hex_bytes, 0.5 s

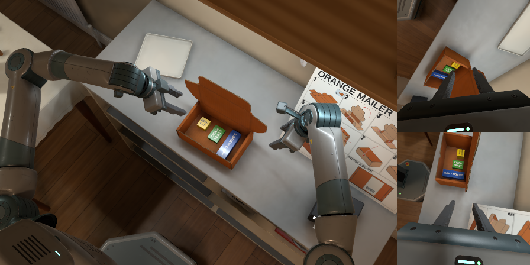R 142 1120 448, -29 94 20, 57 0 82, 55. L -164 1122 577, 44 89 14, -20 -5 98, 55. Base. Camera 1263, -8 92 39, 100 9 0

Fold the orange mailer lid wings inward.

8057FF8008008008009198ADA6B7A9A1F891C05918800800800
